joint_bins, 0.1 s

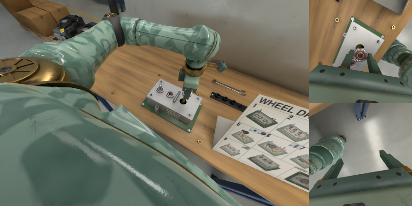R joints 170 38 108 132 29 10 -110, 119 -527 129, 0 -1 -100, 1 -100 1, 110. L joints 85 36 -82 118 116 -109 49, 402 103 170, 5 -10 -99, -92 -39 -1, 41. Torso joints 369. Base. Head 40 60. Camera 105 42 539, 38 32 -87, 64 -77 0

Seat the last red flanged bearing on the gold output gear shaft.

128 128 128 128 128 128 128 255 128 128 128 128 128 128 128 72 128 128 128 128 128 128
